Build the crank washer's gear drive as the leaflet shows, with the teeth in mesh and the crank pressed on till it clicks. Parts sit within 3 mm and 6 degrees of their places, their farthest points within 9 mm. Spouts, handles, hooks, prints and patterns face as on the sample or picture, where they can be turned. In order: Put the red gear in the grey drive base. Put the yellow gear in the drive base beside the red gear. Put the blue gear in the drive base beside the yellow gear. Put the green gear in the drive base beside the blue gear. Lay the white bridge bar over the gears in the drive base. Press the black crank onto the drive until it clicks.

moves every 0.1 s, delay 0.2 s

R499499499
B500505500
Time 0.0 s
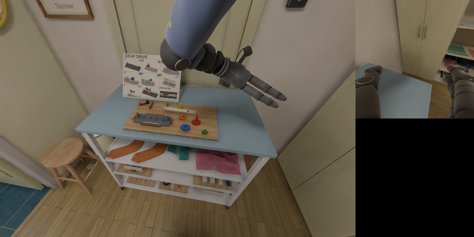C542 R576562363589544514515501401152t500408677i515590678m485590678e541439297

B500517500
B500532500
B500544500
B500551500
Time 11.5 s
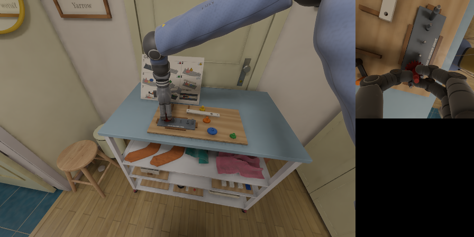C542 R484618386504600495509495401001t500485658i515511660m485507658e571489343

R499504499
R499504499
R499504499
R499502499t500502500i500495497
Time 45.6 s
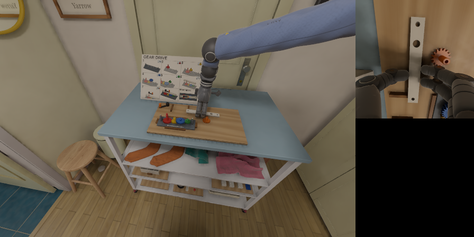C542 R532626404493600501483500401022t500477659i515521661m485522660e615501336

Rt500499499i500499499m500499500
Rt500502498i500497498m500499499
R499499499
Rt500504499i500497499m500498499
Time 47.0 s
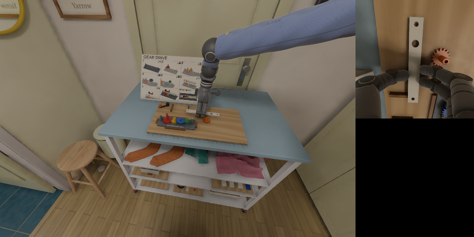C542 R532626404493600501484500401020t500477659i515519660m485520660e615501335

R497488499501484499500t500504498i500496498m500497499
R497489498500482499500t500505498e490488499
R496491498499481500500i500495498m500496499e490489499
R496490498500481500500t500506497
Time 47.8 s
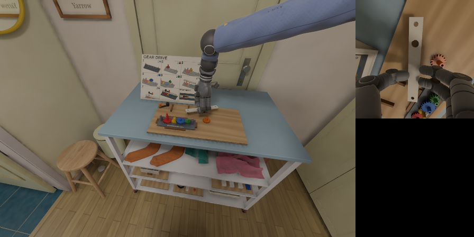C542 R530618403494600498531500405019t500477659i515518660m485518660e610491333

R493492495500481500500
R492493495500481500500
R492493494500481500500e488490499
R491493494500482500500e488489498
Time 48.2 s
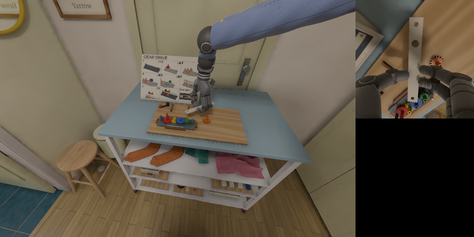C542 R527615401495600497557500418018t500477659i515518660m485518660e605486332

R491493494501482500500
R490494494501481500500
R490494493500481500500
R490494493500482500500
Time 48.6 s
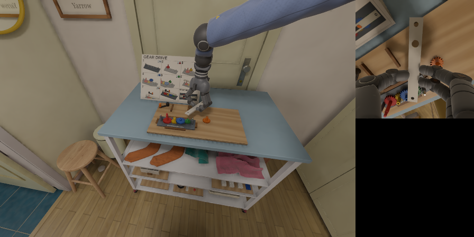C542 R524613399497600496578500437018t500477659i515518660m485518660e600481331

R490494493500482500500
R490495493500481500500
R489495493500481500500
R490495493501481500500
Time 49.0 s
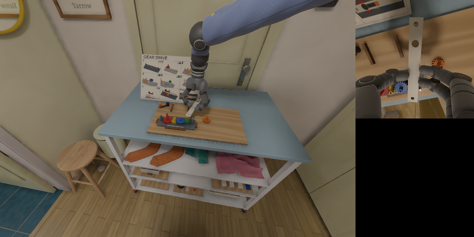C542 R520611396498600495592500462018t500477659i515518660m485518660e596477330

R490495493501482500500e485490497
R490496493500482500500e484490498
R489496493500481500500e486493499
R489496493501481500500
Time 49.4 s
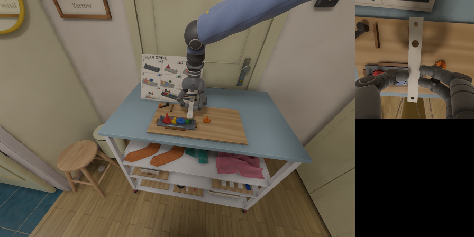C542 R516609393499600496599500490018t500477659i515518660m485518660e589472328

R490497493501482500500
R491497493500482500500
R491497493500481500500
R490498493500481500500
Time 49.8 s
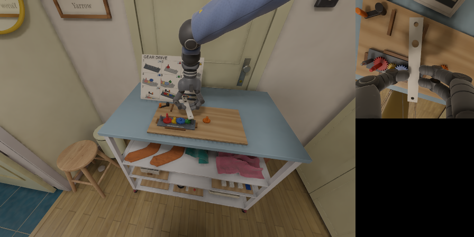C542 R512608391501600496598500519018t500477659i515518660m485518660e585469327

R490498493500482500500
R491498494500482500500
R492498495501481500500
R492498494501481500500
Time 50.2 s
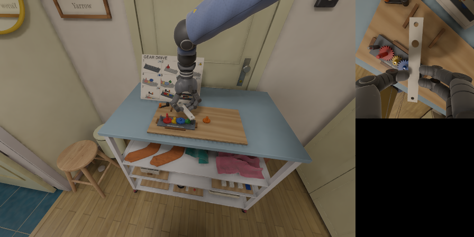C542 R508608388502600497589500546018t500477659i515518660m485518660e580465325

R492498494500481501500
R493499495500482501500
R494499496500482500500e488494497
R494499496500481500500
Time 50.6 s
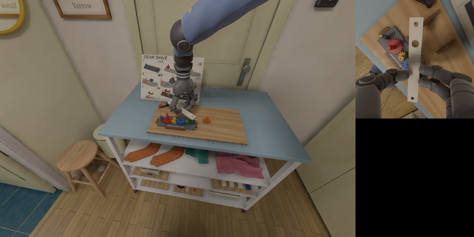C542 R505608386502600498572500570018t500477659i515518660m485518660e576463324

R494499496501481500500
R495500496501482500500
R496500497500482501500
R497500498500482501500
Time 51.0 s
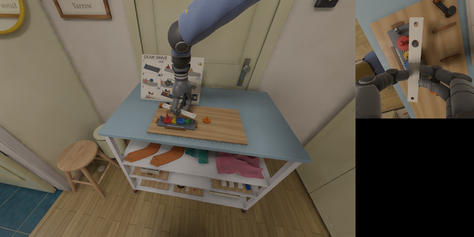C542 R503608384503600499549499587018t500477659i515518660m485518660e572459321

R498500498500482500500
R498499498500486500500
R498499499500491500500
R499499499500496500500
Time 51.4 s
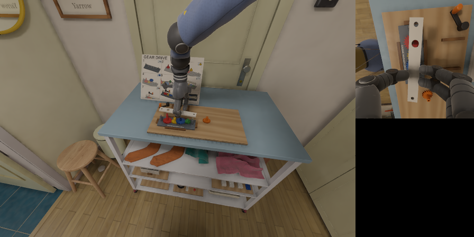C542 R502609384502600500524500597018t500477659i515518660m485518660e569458320

hold
R499499499
hold
hold
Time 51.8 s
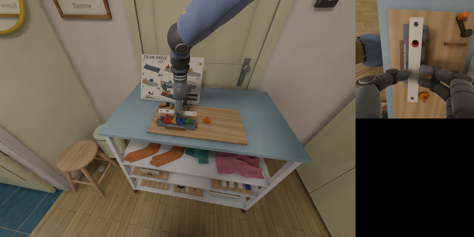C542 R502609384502600500518500598018t500477659i515518660m485518660e569458320

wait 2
R498500500498499500500
R497502500495499501500
R496504500493500502500
R497504500495500502500
R498504500497500501500
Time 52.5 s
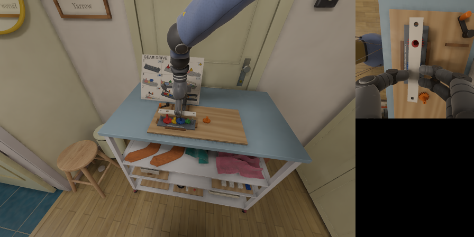C542 R502610384501600495518505598018t500477659i515518660m485518660e569460323

R499504498
R499505498
R499504499499500500500
R499504500
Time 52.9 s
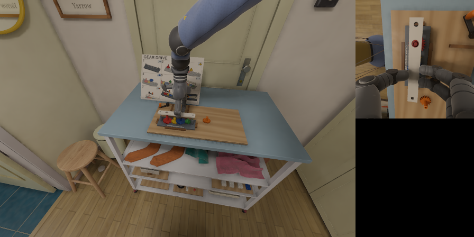C542 R501612384500600490517509598018t500477659i515518660m485518660e570462324

R499504500
R499505499
R499504499
R499504499
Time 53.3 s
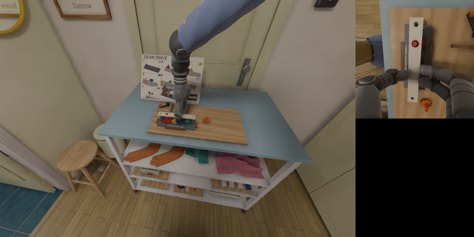C542 R501615384499599489517511598018t500477659i515518660m485518660e569464326

R498505499
R498505499
R499504499
R499506499
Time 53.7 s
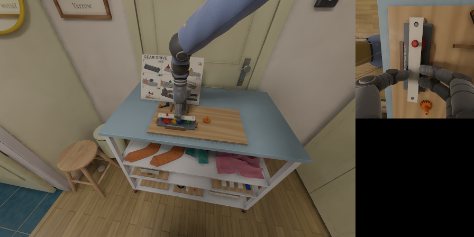C542 R501617384499599489517511598018t500477659i515518660m485518660e569465327

R499508499
R499509499
Ri500493498m500495499
R499499499
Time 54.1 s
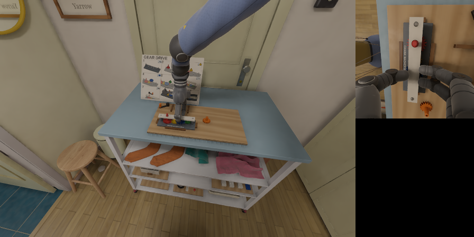C542 R501618384499599490517510598019t500476658i515518660m485518659e569466328

hold
hold
hold
hold
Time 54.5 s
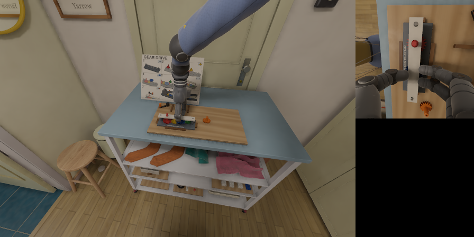C542 R501617384499599489517511598019t500476659i515518660m485518659e569466327

hold
R499500499t500504498i500497499m500497499
R499499499t500499500i500499500m500499500
Rt500498500i500502500m500502500
R499498499t500497500i500503500m500503500
R499496499t500496500i500505500m500505500
R498495499t500496500i500507500m500506500
Rt500498500i500506500
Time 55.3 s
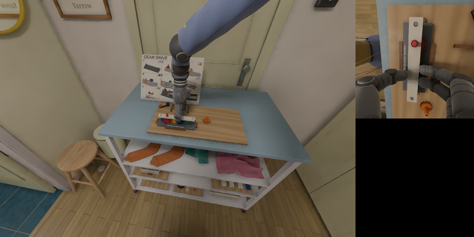C542 R501617384499599489517510598023t500474659i515519660m485520659e569465327

Rm500504501
Rt500501500
hold
R499498499
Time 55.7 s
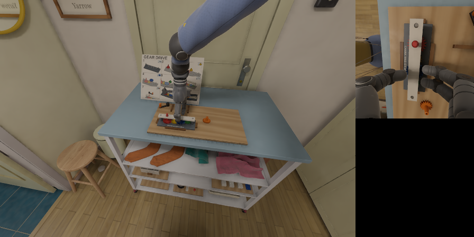C542 R501616384499599489517510598032t500471659i515526660m485525660e569465327

R499493499
R498489502
R493487514502503500500
R487488527503505500500
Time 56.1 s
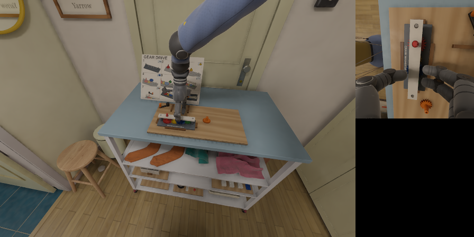C542 R501614384499599490517510598031t500472659i515526660m485526660e569464326

R482493537503505500500
R480499542503504499500
R479503543503503499500
R479504542503503500500
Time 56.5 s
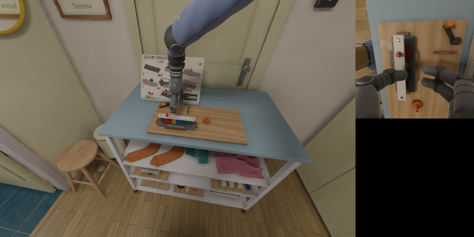C542 R494611399499600493524507597031t500472659i515526660m485526660e561468330

R480507541503504500500
R482509540503504499500
R484512534504504499500
R487513525504504500500
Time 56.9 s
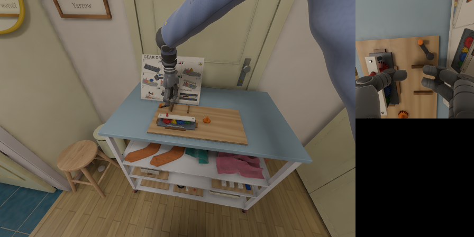C542 R486615418500600496530504595031t500472659i515526660m485526660e549478337

R492509514503503500500
R497505504
R500501500
hold
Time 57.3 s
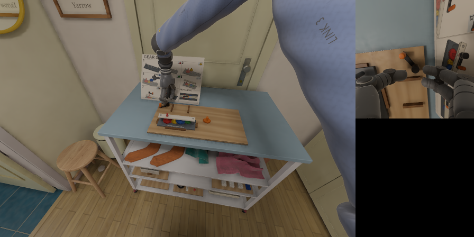C542 R483619426500600499534501594031t500472659i515526660m485526660e544484340

R500499499501500500500
hold
hold
R497503499500502500500t500503500i500497500m500497500
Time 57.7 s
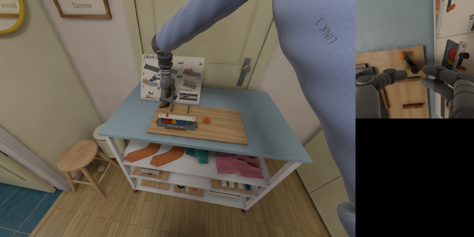C542 R483619426500600500534500594031t500472659i515526660m485526660e544483340

R496508499500503500500t500503499i500498500m500498500
R497512499500502499500t500503500i500497500m500497500
R499513499t500502499i500499499m500499499
R499510498t500501500i500499500m500499500
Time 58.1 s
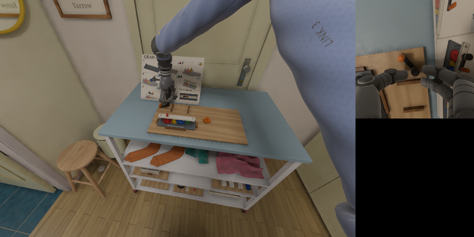C542 R482623426500600500537500593026t500475659i515524660m485524660e543486341

R499504498t500501499i500498499m500498499
R500500499t500499500i500500501m500500501
Rt500499500
hold
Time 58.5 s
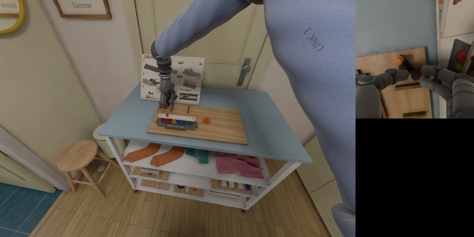C542 R482626425500600500537500593024t500476658i515523660m485522660e543487342

R499499499
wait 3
Rt500505500i500494499m500494499
hold
Ri500495500m500495500
Rt500503500i500495500m500495500
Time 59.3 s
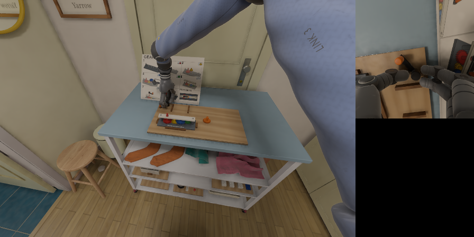C542 R482626425500600500537500593018t500479658i515519660m485519660e543487342

Ri500495500m500495500
Rt500498500i500495500m500500499
Ri500495500m500501499
Ri500495500
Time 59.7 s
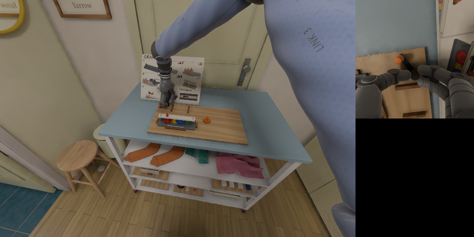C542 R482626425500600500537500593013t500480659i515514660m485517661e543487342

Ri500495500
Rt500505499i500498499m500498500
Rt500512495i500494496m500492497
Rt500513494i500493495m500491496
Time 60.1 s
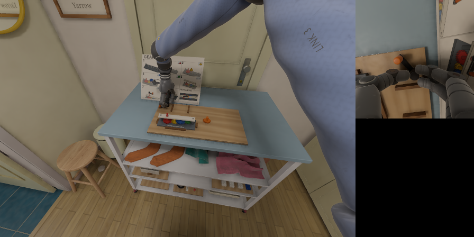C542 R482626425500600500537500593011t500479658i515509660m485517660e543487342

Rt500509495i500494496m500492496
Rt500510495i500493496m500490495
Rt500512493i500492495m500488494
hold
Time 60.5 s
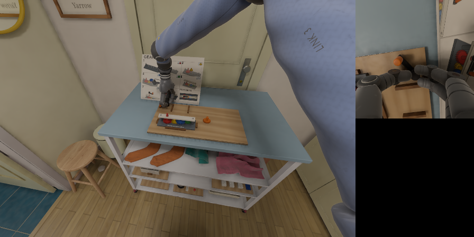C542 R482626425500600500537500593008t500482658i515508659m485517660e543487342

Rt500514493i500491496m500486494
R499497499500502500500m500486493
R499493499500504500500
R500491499501507500500
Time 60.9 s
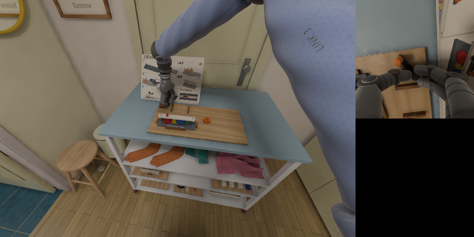C542 R482626425500600500538500593007t500483658i515507659m485517661e543487342

R500492499501513500500
R499494498500518500500
R500495497500519500500t500514491m500484491
R500494496500519500500t500516490i500490494m500483490
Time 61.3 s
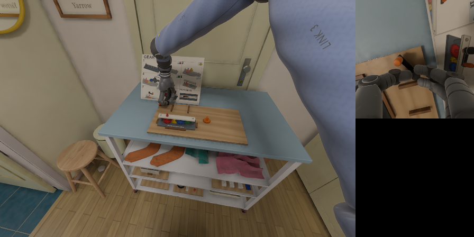C542 R482623425500600500554499584007t500483659i515507659m485517661e545487342

R499494495500519499500t500517489i500489493m500481489
R499495495500519499500t500518488i500488493e510514509
R499495494500519499500t500519488i500487493m500479488e514517510
R501495494499519500500e510512507
